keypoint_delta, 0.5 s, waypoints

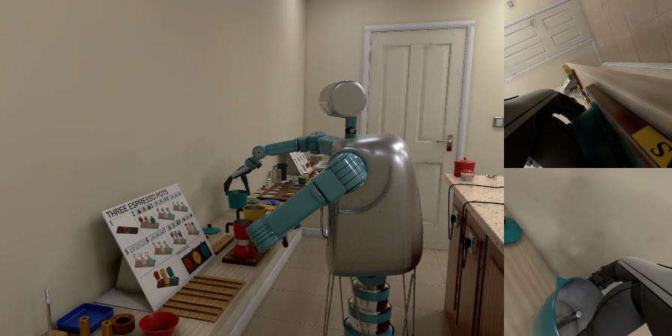R -67 426 1939, 0 100 0, -100 0 6, 89, tips 15 -5 125, 24 99 125, 6 99 126. L 59 505 1651, -76 34 55, -59 0 -81, 86, tips 15 4 125, 24 -98 125, 6 -96 125. Base. Camera 551, 0 16 99, 100 0 0

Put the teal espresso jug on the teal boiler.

R541454405465501564535501434t501539501i498476502m500482499 L500501501508499512490499488t502456497i498524501m500520498 B500500500
